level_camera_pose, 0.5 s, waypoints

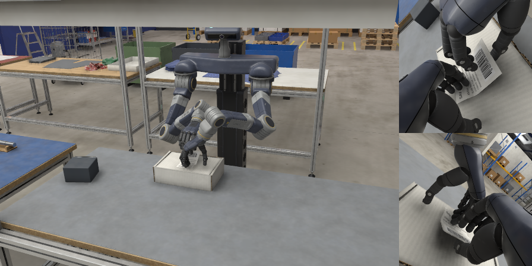R -54 675 1464, -15 91 -39, -33 -42 -85, 21, tips 16 28 124, 21 63 125, 4 64 125, -12 64 122, -28 66 109. L -35 697 1395, 10 99 -3, 96 -11 -27, 59, tips 15 -9 125, 21 -83 126, 5 -83 125, -13 -85 122, -27 -87 110. Base. Camera 793, -1 37 93, 100 3 0
R486669616485591461467458415021t500500500i500500500m500500500r500500500l500500500 L491674599510599497596489473059t500500500i500500500m500500500r500500500l500500500 B500500500

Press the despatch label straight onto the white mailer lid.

R488669620493598482464481409020t499501501 L492677599513599496595486473065i500495500m499493502
